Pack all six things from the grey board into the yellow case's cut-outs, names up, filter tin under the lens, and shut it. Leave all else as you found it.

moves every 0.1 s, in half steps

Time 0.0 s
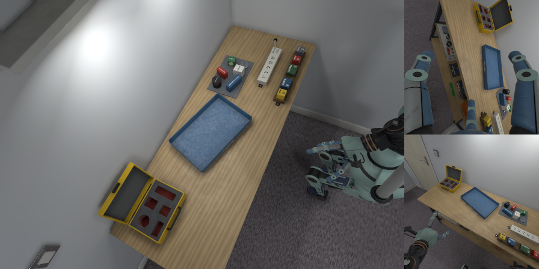C563 R583719328421561493469471591142t500418647i571541647m429541647e695680393

hold
E500493
E500475
E477471
E439479
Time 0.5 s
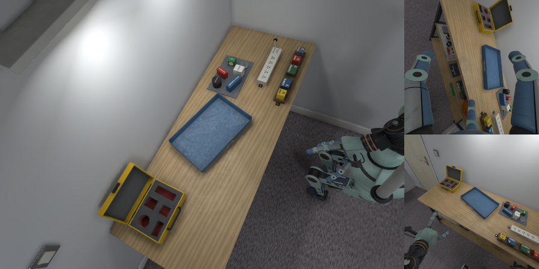C563 R583719328421561493469471591142t500418647i571541647m429541647e695680393

E400490
E370497
E350499
E338500
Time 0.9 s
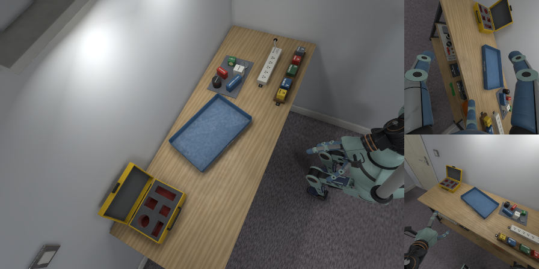C563 R583719328421561493469471591142t500418647i571541647m429541647e695680393

E351517
E403564
E451601
E483614
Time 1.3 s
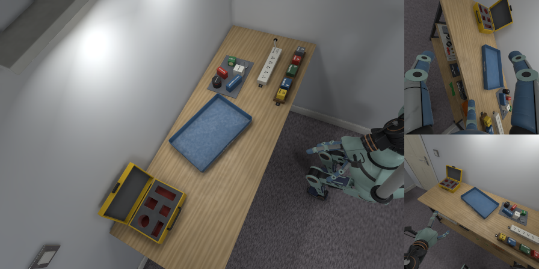C563 R583719328421561493469471591142t500418647i571541647m429541647e695680393

E495600
E499574
E500544
hold
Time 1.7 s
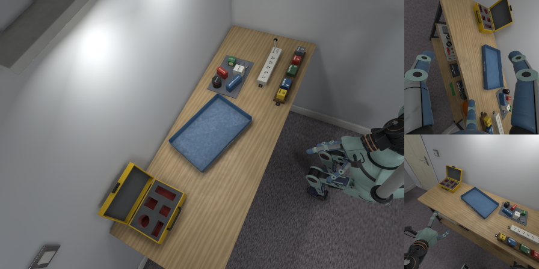C563 R583719328421561493469471591142t500418647i571541647m429541647e695680393

hold
hold
hold
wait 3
B501502500
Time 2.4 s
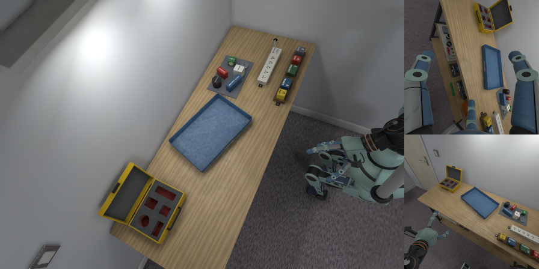C563 R583719328421561493469471591142t500418647i571541647m429541647e695680393

B504505501
B507508503
B509512504
B512516504
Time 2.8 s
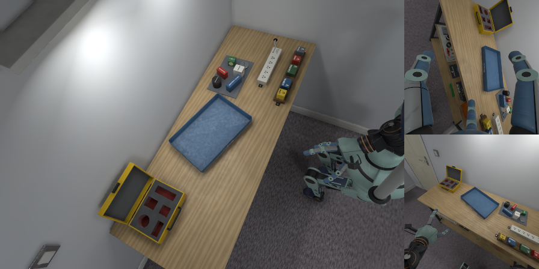C563 R580719327421561492468471590142t500418647i571541647m429541647e691680392

B515519505
B517521506
B519524506
B520527507
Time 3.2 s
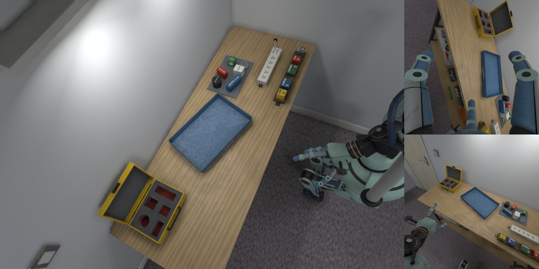C563 R569719322422561491467471590142t500418647i571541647m429541647e679680389

B522530508
B524532509
B526534509
B527535509
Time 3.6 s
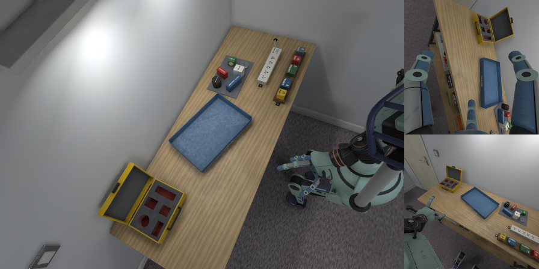C563 R554719314422561489464471589142t500418647i571541647m429541647e662680384

B529537510
B529537510
B529538510
B529539510
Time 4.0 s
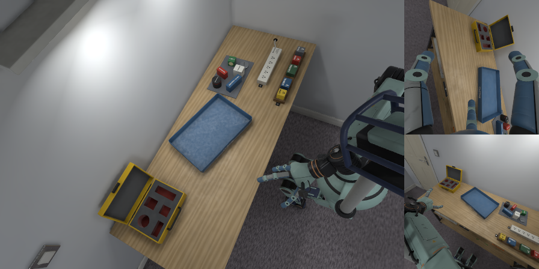C563 R535719304422561486462471588142t500418647i571541647m429541647e642680377

B530539511
B529538511
B529537510
B528537509
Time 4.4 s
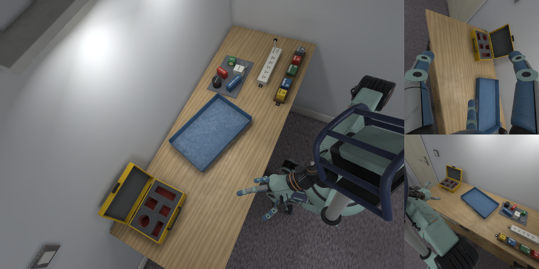C563 R517719293423561484459471587142t500418647i571541647m429541647e621680370

B527536509
B526534509
B525532509
B523530508
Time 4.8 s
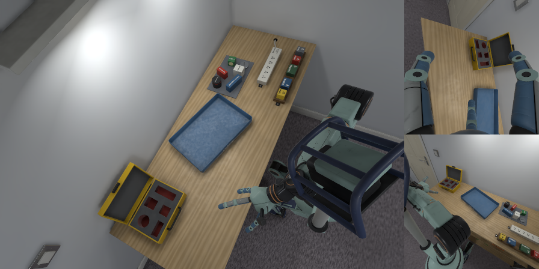C563 R501719283423561482457471585142t500418647i571541647m429541647e602680363

B521528508
B520525507
B518522506
B515519505
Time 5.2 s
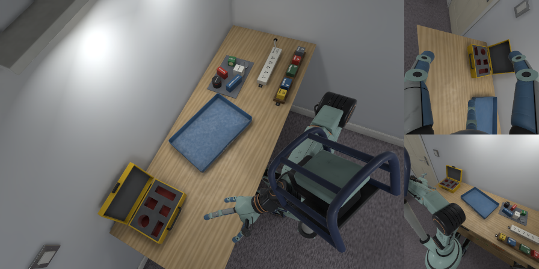C563 R489719275424561480455471584142t500418647i571541647m429541647e589680357

B512517504
B510513503
B507509503
B504506502
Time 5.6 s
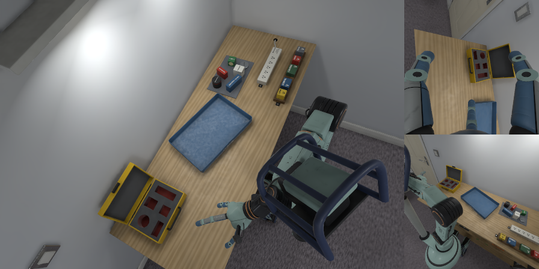C563 R482719271424562479454471584142t500418647i571541647m429541647e582680354

hold
hold
hold
hold
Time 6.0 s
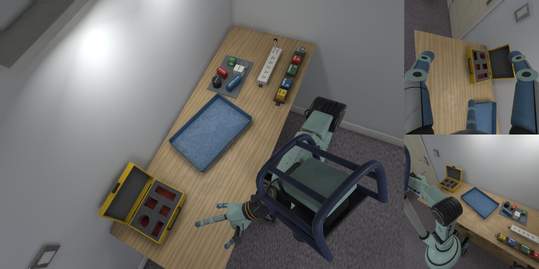C563 R482719271424561479454471584142t500418647i571541647m429541647e581680353

hold
R504506524500504500500t500504500i496498500m504498500
R510510554500508500500t500512500i490494500m510494500
R513514582498514499500i490494500m510494500
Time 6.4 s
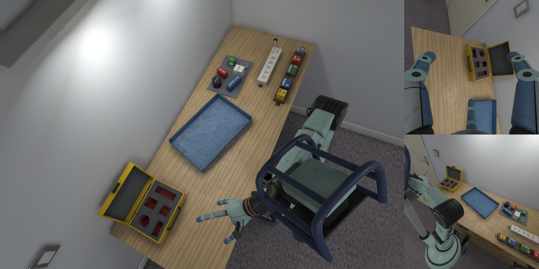C563 R483720276423561481456471585137t500423647i566538647m434538647e585681356

R517520601500520497500t500510499i491495499m509495499
R518522609500524497500t500507500i491495500m509495500
R518522612500526497500t500506500i490495500m510495500
R519522613501528496500t500505500i490494500m510494500
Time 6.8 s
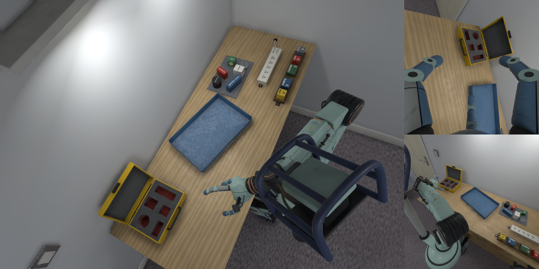C563 R487725300422562493470473592111t500435647i554531647m446531647e600685361

R518522615501530496500t500506500i490494500m510494500
R517524613499532494500t500507500i496498500m504498500
R518524612499534494500t500508500i496498500m504498500
R518522615501534496500t500508500
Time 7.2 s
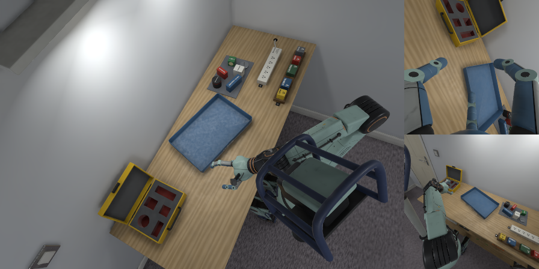C563 R491730325425565510491475596094t500443647i546527647m454527647e618688352

R518522615501536496500t500504500i489493499m511493499
R517522613498536496500t500501500i499499500m501499500
R515524612498536496500i498499500m502499500
R515524615501538496500t500502500i505503500m495503500
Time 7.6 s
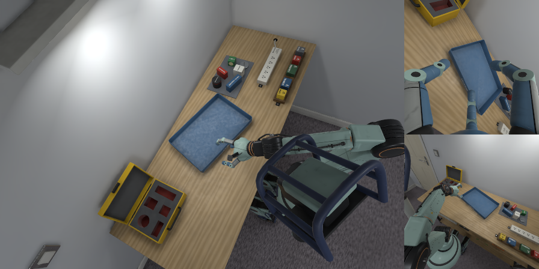C563 R494735350432567528516476596084t500446647i542524647m458524647e623685327

R517522616501538496500t500502500i503502500m497502500
R518522617499540494500
R517524613499540494500
R517524616501538496500
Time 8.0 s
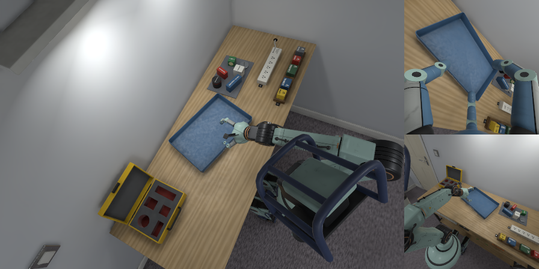C563 R498740375445570546541476588087t500448647i544526647m456526647e610681310

R517524619501540496500
R517522616499540494500
R515522615499540494500
R516524618501540496500
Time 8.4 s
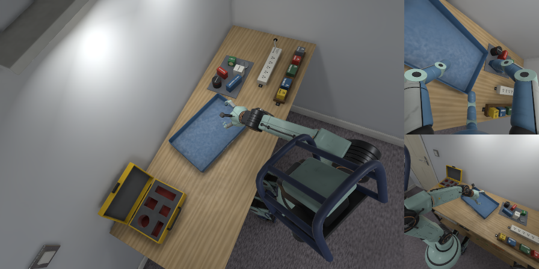C563 R502745401463572558564475572087t500448647i544526647m456526647e590677311

R514524617501538496500
R515522615501538496500
R515522615501538496500
R515524615501536496500
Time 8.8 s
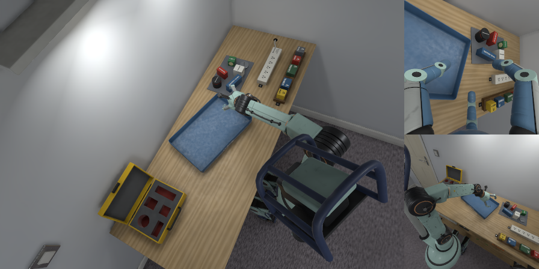C563 R506750427482574565581473552087t500448647i544526647m456526647e571676324

R514524617501536496500
R513524618501534496500
R512524615501534496500
R514524617501534496500
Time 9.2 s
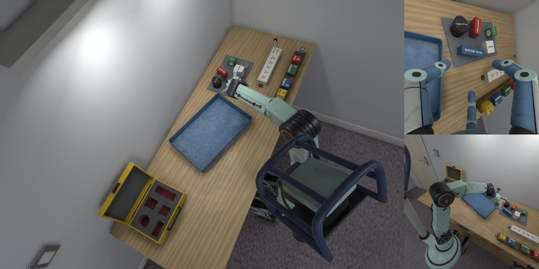C563 R510756452502575566591471530087t500448647i544526647m456526647e556681343

R513524618501532496500
R513526618501528496500
R514526617501526496500
R514526617503526497500
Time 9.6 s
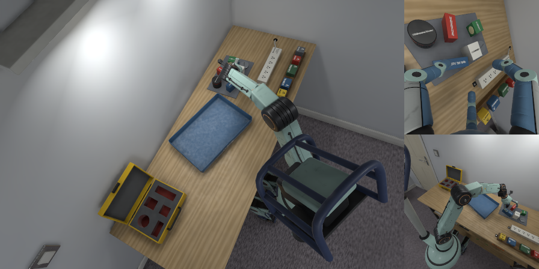C563 R514760478519575563595469509087t500448647i544526647m456526647e545693365

R512526615503524497500
R510528603501520496500
R509532582503516497500
R502538548504510498500
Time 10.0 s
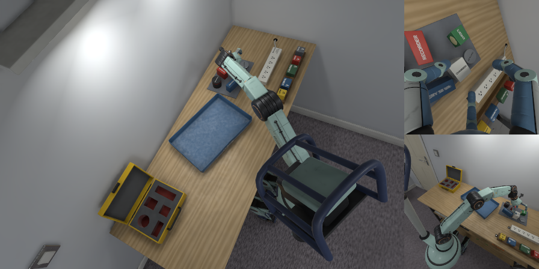C563 R518766499530575559594467494087t500448647i544526647m456526647e539713386

R501540521
R498526506501500498500
hold
hold
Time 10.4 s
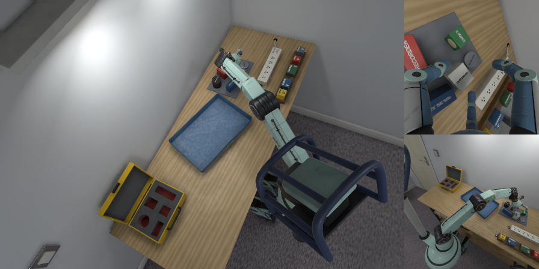C563 R518772502532574559594466492087t500448647i544526647m456526647e538718389

hold
hold
R512518504502502501500
R521538509
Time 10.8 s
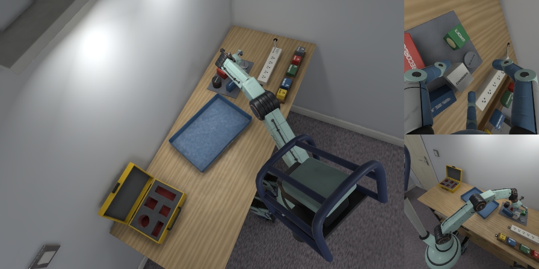C563 R519775503532574559594467491087t500448647i544526647m456526647e538718389

R515542507
R506534502
R500520500
hold
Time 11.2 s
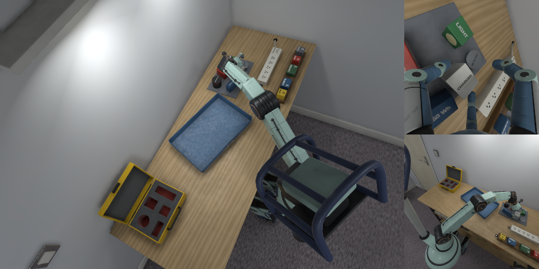C563 R521781503532574559594467491087t500448647i544526647m456526647e539719390

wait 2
R500498500t500512500i490494500m510494500
hold
Rt500512500i490494500m510494500
Rt500512500i490494500m510494500
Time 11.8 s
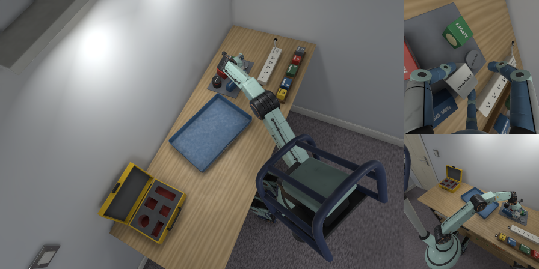C563 R521780503532574559594467491066t500460647i536521647m464521647e539719390

Rt500512500i489494500m504498500
Rt500502499i498499499
R500494500t500503498i497498498m508493497
R501472498503500503500t500506497i494496497m514489496
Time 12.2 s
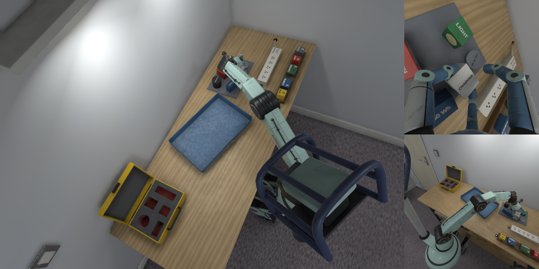C563 R520780503532574559594467491059t500462647i529517646m465522647e539719390

R500444497505500504500t500510497i492495497m514490495
R496416492507498503500t500513497i492495498m513490496
R491398485509494505500m511488496
R481394467505490504500
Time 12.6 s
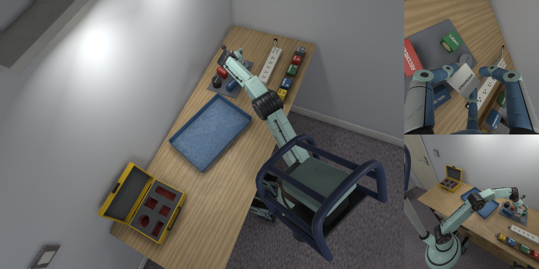C563 R520764502528572564595470491049t500463647i520511643m469522646e541711385

R470404448499484502500m510486497
R455430428494478498500
R447454413488474496500
R441476404482470493500m510485496
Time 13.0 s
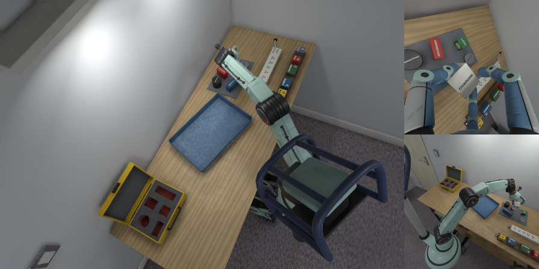C563 R510748487519574565595469507049t500463647i519511643m468522647e543699372

R441494401479466491500
R439502400478464492500
R437504400478462492500
R437504400478460492500
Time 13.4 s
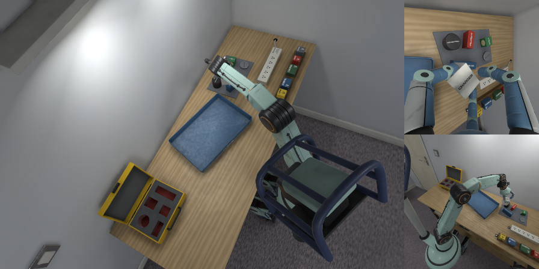C563 R497747465508582557587466537049t500463647i519511643m468521647e544691360

R439506400478458492500
R439506400479456494500
R438504401481456495500
R437504400481454495500
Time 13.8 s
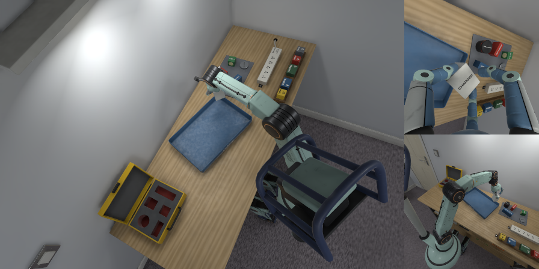C563 R483749443496589546567469567049t500463647i519511643m468521647e546687352

R438506401481452495500m510485496
R438506401483450496500
R438506401483450496500
R438506401483448499500
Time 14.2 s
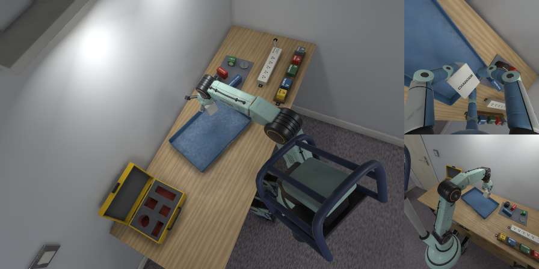C563 R470750420485594531537476590049t500463647i519511643m468521647e546685347

R438506401484446500500
R438506401484446500500
R437506400485446503500
R435506402486446504500
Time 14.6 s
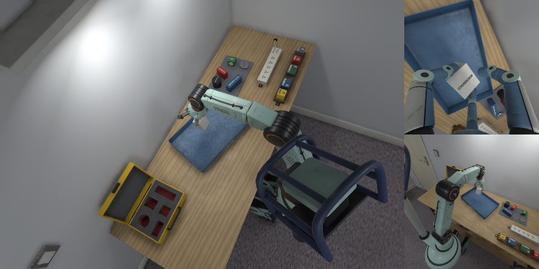C563 R456752398476596514499485599049t500463647i519511643m468521647e545685344

R435506402486446504500
R437506403487448507500
R435508402487448507500m510484496
R437506400488446508500
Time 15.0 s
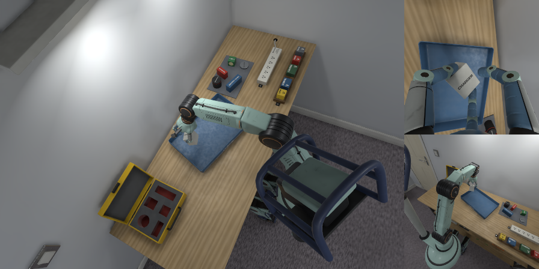C563 R443753376471595495460493592049t500463647i519511643m467521647e540688343

R437508400488448511500
R437508400489448514500
R437508403489450514500
R435508402490452515500
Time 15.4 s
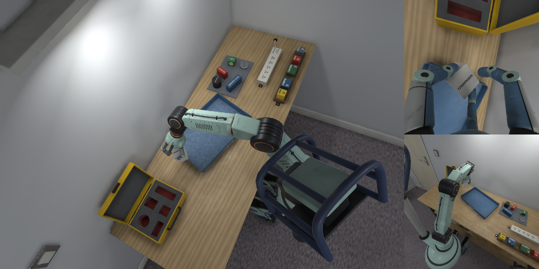C563 R429754354468592476429494570049t500463647i519511643m467520647e531692342

R435508402490454515500
R435508402491454518500
R435508402491456521500
R435508402491458521500
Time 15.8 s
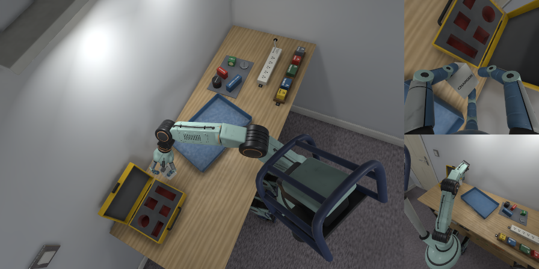C563 R415756331468586460411487543050t500463647i519511643m466520647e520700339

R435508402491460521500
R435510402492462522500
R437510403493466525500
R445512415492472522500
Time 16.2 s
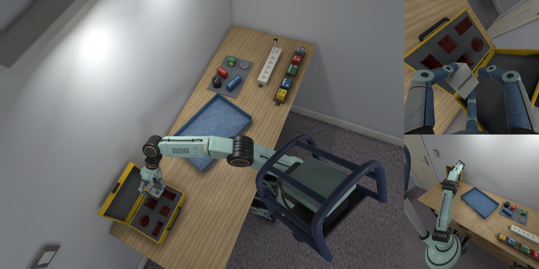C563 R402757310468578446405473517050t500463647i519511643m466520647e508712334

R457520429495476519500
R471532456497484510500
R487534482496494502500
R495524496
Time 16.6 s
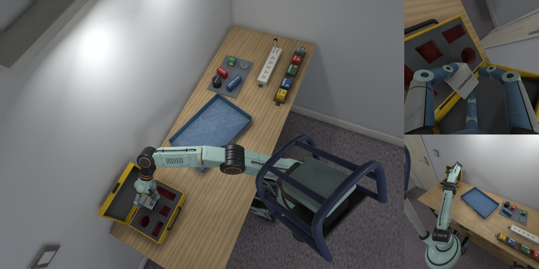C563 R395763299470574440406466506050t500463647i519511643m466520647e501722331

hold
R500500500500500500500
hold
hold
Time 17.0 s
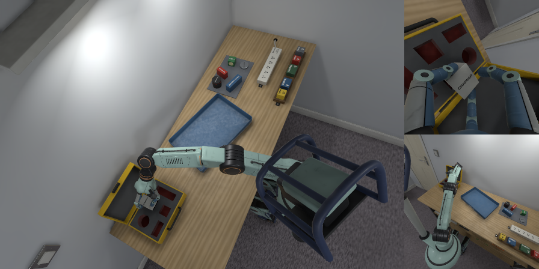C563 R395764299470574440406466506050t500463647i519511643m466520647e501722331

hold
R500502503502500501500
R497508503504502501500
R497510503
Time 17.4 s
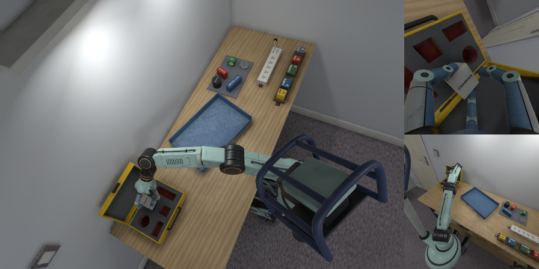C563 R395765299469575442406466506050t500463647i519511643m466520647e501722331

R499510502502502501500
R500508500
R500508500
R500510500
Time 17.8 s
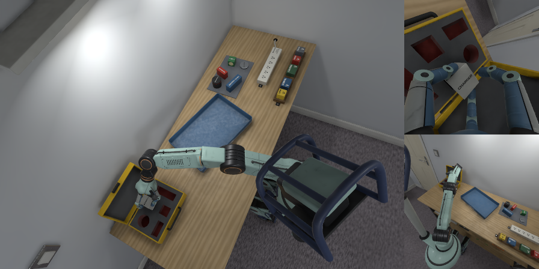C563 R394768299468575442406465507050t500463647i519511643m466520647e501721331

R502512501
R502510501
R500510500
R500510500
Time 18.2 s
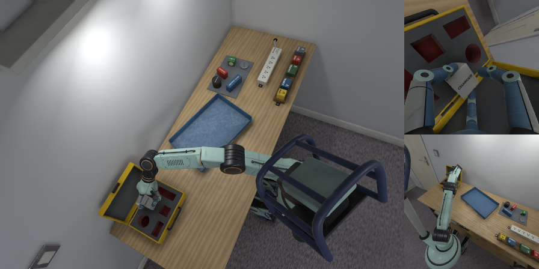C563 R395770299468575442406465507050t500463647i519511643m466520647e501721331

R500510500
R500510500
R502510501
R502508501
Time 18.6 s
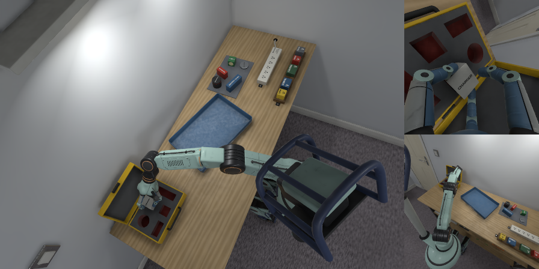C563 R395773299468575442406466507050t500463647i519511643m466520647e501721331

R500508500
R500510500
R500510500
R500510500
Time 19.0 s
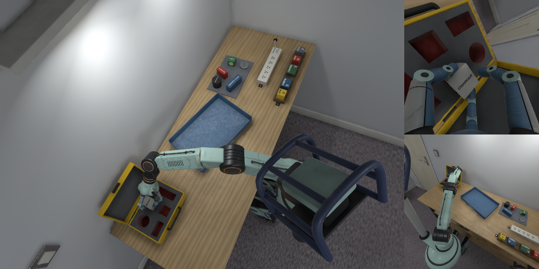C563 R394775299468575442406465507050t500463647i519511643m466520647e501722331

R500510500
R502510501
R502510501
R500508500
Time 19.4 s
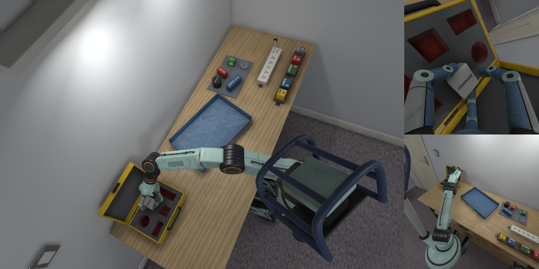C563 R395777299468575442406465507050t500463647i519511643m466520647e501722331

R500510500
R500510500
R502506501
R502502501
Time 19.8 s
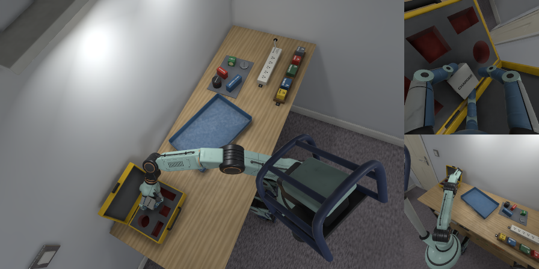C563 R395779299468575442406465507050t500463647i519511643m466520647e501722331

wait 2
R498502499t500508498m509491497
R498500499t500502499m503497499
R500496497t500499500i501501500m499501500
R500490497t500497500i503502500m497501500
